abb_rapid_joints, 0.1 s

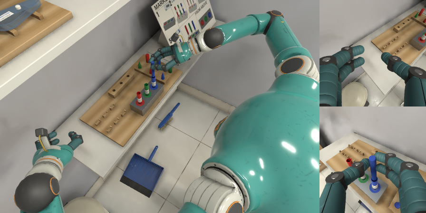R joints 80 74 -44 134 -130 42 -47, 515 -41 183, 58 71 -41, 77 -64 -1, 6, tips 0 -12 146, 12 10 147, -12 12 147. L joints -8 83 56 121 -77 56 -98, 474 372 222, 70 -43 -57, -54 -84 -2, 29, tips 0 24 145, 12 -23 146, -12 -22 146. Torso joints 379. Base. Camera 64 391 790, 40 -41 -82, -73 -69 -2
T_ROB_R: MoveAbsJ [79.6,73.7,-44.4,134.2,-129.7,41.6,-46.9], vmax, fine, tool0;
T_ROB_R: g_MoveTo 6.4;
T_ROB_R: Set_thumb [0.0,-12.2,145.8];
T_ROB_R: Set_index [11.5,10.4,147.0];
T_ROB_R: Set_middle [-11.5,12.2,147.0];
T_ROB_L: MoveAbsJ [-8.2,82.5,55.9,121.4,-76.5,55.8,-98.5], vmax, fine, tool0;
T_ROB_L: g_MoveTo 28.8;
T_ROB_L: Set_thumb [0.0,23.6,145.3];
T_ROB_L: Set_index [11.5,-22.6,146.5];
T_ROB_L: Set_middle [-11.5,-22.1,146.2];
Set_torso [379.1];
Set_base [0.0,0.0,0.0];

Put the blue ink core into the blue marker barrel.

T_ROB_R: MoveAbsJ [78.3,73.2,-44.6,134.1,-131.1,41.3,-46.8], vmax, fine, tool0;
T_ROB_R: g_MoveTo 0.0;
T_ROB_R: Set_thumb [0.0,-5.8,142.8];
T_ROB_R: Set_index [11.5,4.4,145.5];
T_ROB_R: Set_middle [-11.5,6.4,145.1];
T_ROB_L: g_MoveTo 29.0;
T_ROB_L: Set_thumb [0.0,23.5,145.4];
T_ROB_L: Set_index [11.5,-23.4,146.4];
T_ROB_L: Set_middle [-11.5,-22.2,146.2];
